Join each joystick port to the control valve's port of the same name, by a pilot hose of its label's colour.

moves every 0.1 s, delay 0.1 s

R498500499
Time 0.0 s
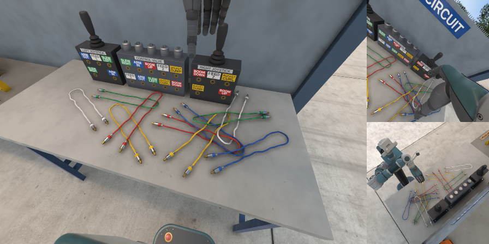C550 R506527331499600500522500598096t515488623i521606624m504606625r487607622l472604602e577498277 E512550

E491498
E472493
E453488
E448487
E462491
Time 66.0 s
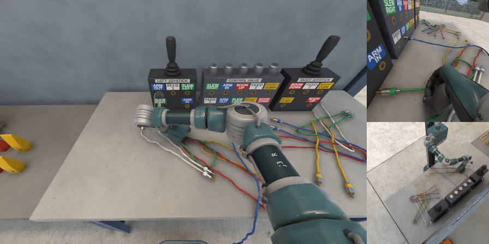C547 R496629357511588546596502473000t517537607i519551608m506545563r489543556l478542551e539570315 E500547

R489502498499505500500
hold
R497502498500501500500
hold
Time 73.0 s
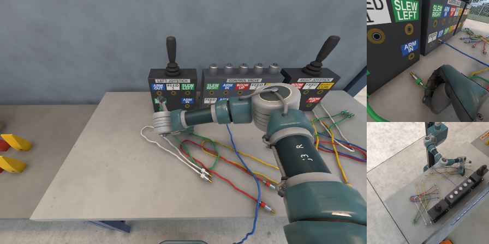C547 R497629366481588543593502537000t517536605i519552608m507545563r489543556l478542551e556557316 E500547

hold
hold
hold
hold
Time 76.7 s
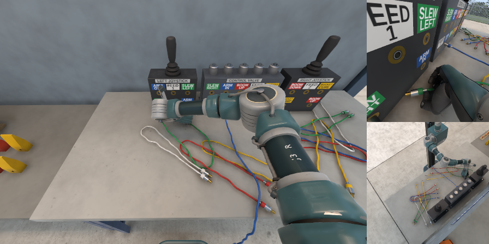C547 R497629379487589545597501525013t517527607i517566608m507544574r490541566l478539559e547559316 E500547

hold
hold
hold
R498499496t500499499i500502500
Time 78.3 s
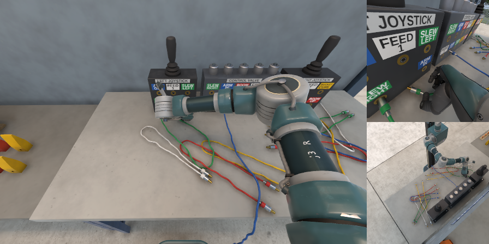C547 R495620375477589540589502546015t518525606i517568608m507544574r490540566l478539559e555552315 E500547

R498499499500499500500
hold
hold
R497502504t500502500i500498500
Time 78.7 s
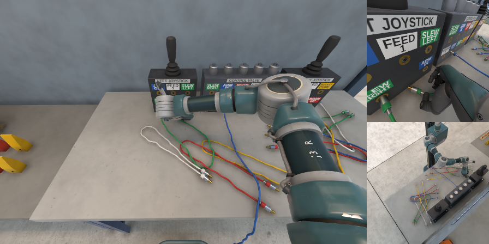C547 R494620375476589540588502548015t518525606i517568608m507544574r490540566l478539559e556551315 E500547

R494505510t500504500i500496499m500500499r500500499
R490512511t500502500i500498500m499500500r500501500
R488517509501500500500t500504499i501496499m500500499r500500499l501500499
R490518505t500499500i500501500m500500501r500500501l501500500
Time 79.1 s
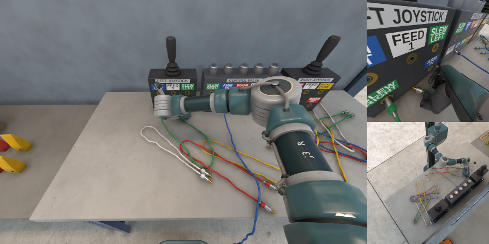C547 R492623379476589540588502548011t518528606i517566607m506543574r490540566l478539559e553553316 E500547

R494515502
R497511500i499502501
R498507499
hold
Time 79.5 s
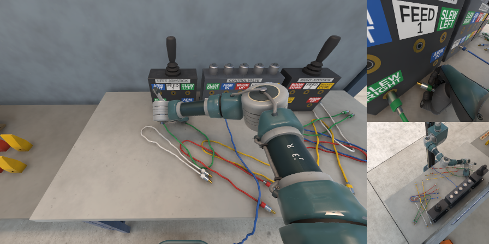C547 R490629381476588541588501548012t518528606i517566608m506543574r490540567l479539559e549557316 E500547

hold
R499503499
R499502499t500504501i501496500
R499499499i501495500
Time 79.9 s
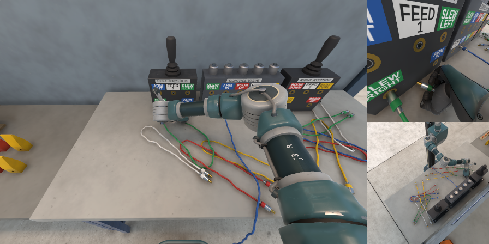C547 R490629381476588541588501548012t518527606i517566608m506543574r490540567l479539559e548558316 E500547

R499498499t500504500
R499498499t500503500i500495500
Ri500495500
Rt500497500
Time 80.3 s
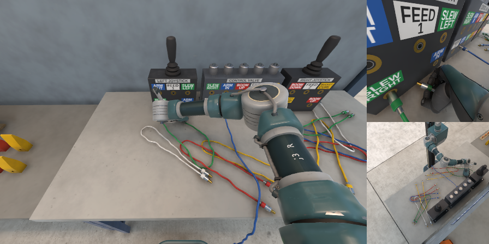C547 R490628381476588540588502548005t518532607i518561608m506543575r490540567l479539559e549557316 E500547

Rt501506496i502492496m500500499r500500499l500500499
Rt502519489i504483488m500500497r500500497l500500498
Rt504529481i506477481l500500497
Rm500500497r500500497
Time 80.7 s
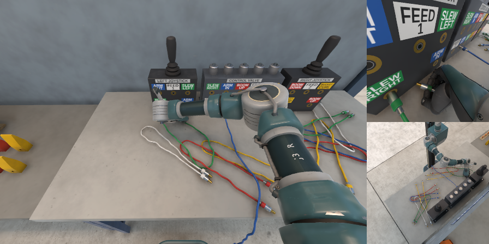C547 R490628381476588541588502548003t518533606i519558607m506544573r490540565l479539558e549557316 E500547

R499498498t504528482i506475481m500500497r500500497l501501497
R500496497t503524486i505478485m500500497r500500497
R501493495t502519489i504481488m500500497r500500497l501501498
R503489491t501515491i503484490m500500497r500500497l500500498
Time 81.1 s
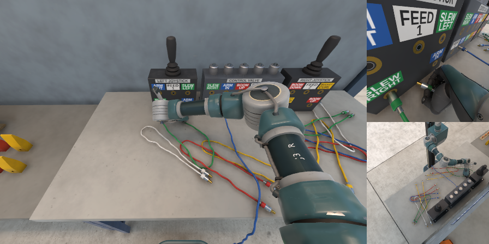C547 R490628380476588541588502548001t518534606i518558608m507544569r490540561l479540555e549557316 E500547

R507485489t501512493i503486492m500500497l500500498
R511481487499502501500m500500497r500501497l500500498
R516478485499504503500
R522476485498507505500m500500497l500501498
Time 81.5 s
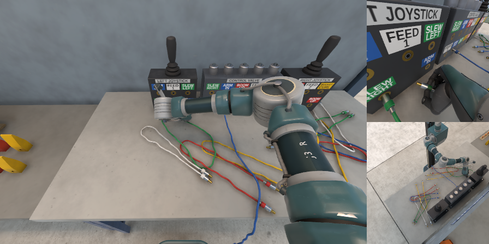C547 R494621376476588541589503546002t518534606i518558608m507544566r490540558l479540552e554553315 E500547

R528475485497510506500
R532474487496513509500t502516491i504484489m500501498r499501499
R536475488496515511500t502517490i504482488l500501500
R538477491496517512500t503520488i505480486r500501499l500501500
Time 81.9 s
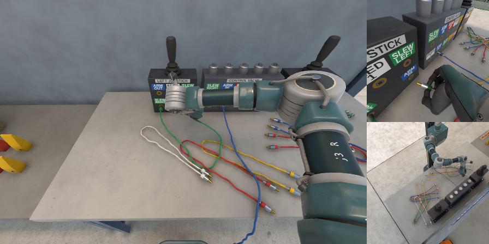C547 R506611370472587541594515532002t518534606i518558608m507544563r490541557l478541551e567548312 E500547

R538479494497518512500m500501500r500502499
R538481498498517512500
R536483502498514510500t502517490i504482488m500501499l500500499
R530488508499509507500t501513493i503486491r500501499
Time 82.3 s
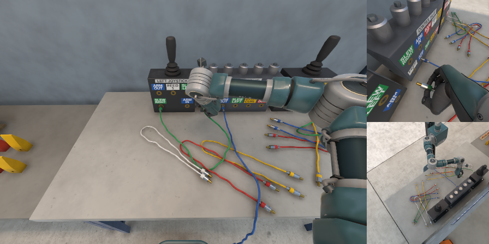C547 R522602369467583545594533508003t518534606i518558608m507545563r490543556l478542551e582546305 E500547

R522492511500505504500
R512497511
R505499508500501500500
hold
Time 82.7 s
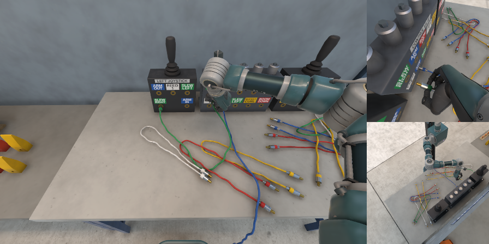C547 R530599373466582547592538501003t518534606i519558608m507546562r490544555l478542550e588546301 E500547

R499499500
R499499499
hold
R499500501499500499500
R499501506496501500500
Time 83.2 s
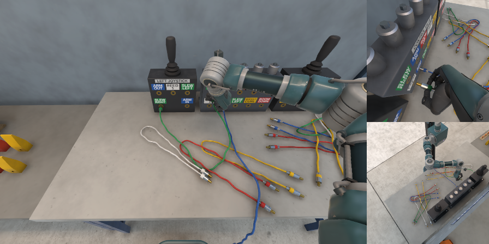C547 R531599374466582547593538501003t518534606i519558608m507546562r490544555l478542550e587546302 E500547

R499502511495502500500
R500501512496502500500
R499500510
R499499507
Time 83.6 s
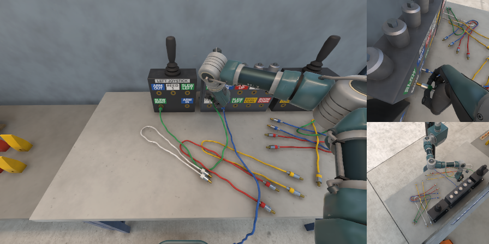C547 R531600378467585542593537496003t518534606i519558608m507546562r490544555l478542550e584546304 E500547

R499499505
R499499503
R499499502
hold
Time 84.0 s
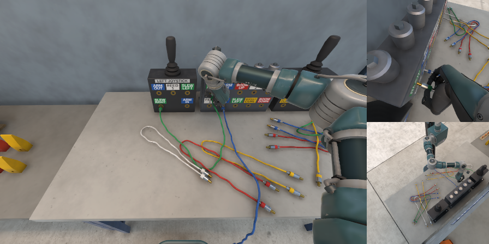C547 R531600381467585542593538496003t518534606i519558608m507546562r490544555l478542550e582546305 E500547

Rt502514492i503485490m500499501r500500501l500500501
Rt502513493i503486491
hold
R500499500t503517490i504482488l501500500
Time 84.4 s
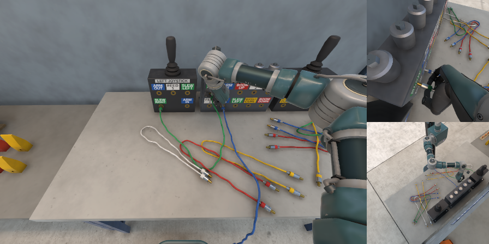C547 R531600381467584542593538496003t517534606i518558608m507545562r490544556l478542551e582546305 E500547

R499497502500499500500t502514492i503485490r500500499
R498496502500497500500t502514493
R499495502500496500500t503517491i504482488
R499495503t503520488i504479485
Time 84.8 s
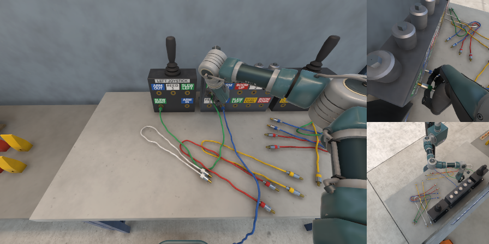C547 R531600381466585541593537499002t517534606i519558608m507545563r490543556l478542551e582546305 E500547

R497495505501498500500t504523486i505477482
R496496508t504525483i506476480
R495496512t505527481i507473477
R494496512
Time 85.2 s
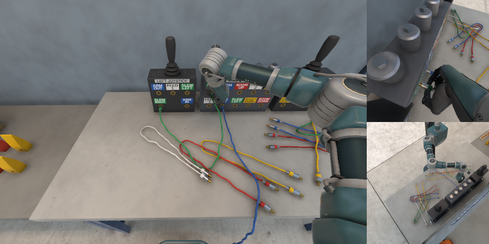C547 R531599383466585540593537500002t517535606i518559608m507545563r490543556l478542551e581546306 E500547

R494495514t506527481i507473478
R494496515t506526481
R494496513
R494496511
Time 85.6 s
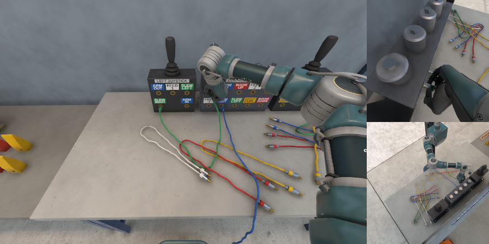C547 R530599387466585540593537500001t514537604i518561608m507545563r490543556l478542551e578546308 E500547

R496496511
R497496509
R498497504
R498497502
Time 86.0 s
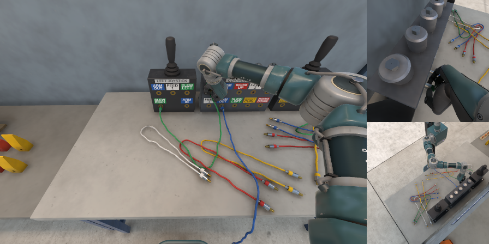C547 R530599387466585540593537500000t513538604i518562609m507545563r490543556l478542551e578546309 E500547

R497497502
hold
hold
R497498500t505515491i504480488
R498498497t501503499i501496499
